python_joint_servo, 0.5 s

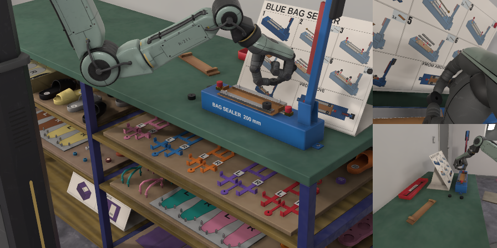R joints 44 10 107 9 -78 -13, 517 -344 111, 4 -2 -100, 87 -49 5, 8, tips 22 36 129, 25 73 131, 8 54 76, -13 52 68. Torso joints 716. Base. Camera -673 -1318 795, 59 66 -46, 73 -68 -5
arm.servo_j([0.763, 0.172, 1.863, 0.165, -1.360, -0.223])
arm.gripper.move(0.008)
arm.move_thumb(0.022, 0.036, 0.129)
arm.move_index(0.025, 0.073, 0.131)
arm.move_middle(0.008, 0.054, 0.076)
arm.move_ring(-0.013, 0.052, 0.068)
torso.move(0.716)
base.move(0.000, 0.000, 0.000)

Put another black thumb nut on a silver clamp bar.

arm.servo_j([0.815, 0.178, 1.758, 0.193, -1.265, -0.285])
arm.gripper.move(0.000)
arm.move_thumb(0.023, 0.044, 0.126)
arm.move_index(0.026, 0.065, 0.127)
arm.move_middle(0.008, 0.053, 0.076)
arm.move_ring(-0.013, 0.051, 0.068)
